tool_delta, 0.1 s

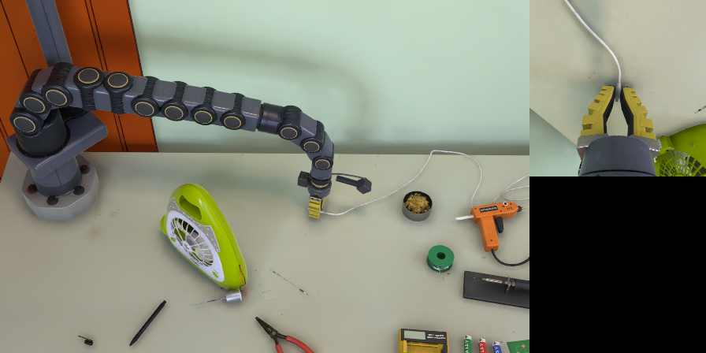R 84 1323 998, -4 100 0, -32 -2 -95, 2. Camera 1350, -2 77 63, 100 2 0

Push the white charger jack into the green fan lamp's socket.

R490505491492506509498
